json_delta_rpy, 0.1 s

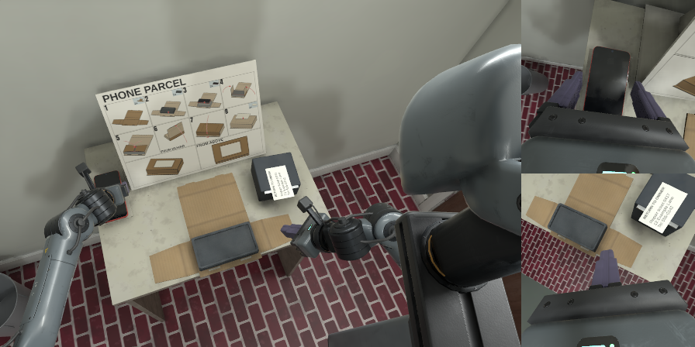R 380 17 943, 33 47 -82, 82 -57 0, 0. L 513 506 842, 54 20 -82, 35 -94 0, 84. Base. Camera 94 154 1826, 45 -7 -89, 0 -100 8

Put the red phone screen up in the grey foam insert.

{"left": {"position": {"x": -0.9, "y": 0.5, "z": -3.8}}}
